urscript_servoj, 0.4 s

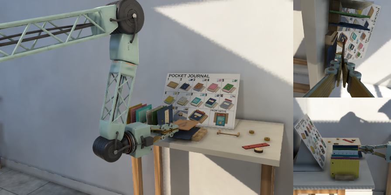R joints 18 73 125 2 -107 -90, 853 -280 62, 94 -34 -2, 2 0 100, 3. Torso joints 157. Base. Camera -139 -732 423, 85 50 -19, 50 -87 -4
servoj([0.3133, 1.2778, 2.1793, 0.0405, -1.8646, -1.5671])
rq_move(251)
set_torso([0.157])
set_base([0.000, 0.000, 0.0000])

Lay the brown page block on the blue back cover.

servoj([0.3079, 1.2328, 2.1929, 0.0475, -1.7370, -1.6007])
rq_move(255)
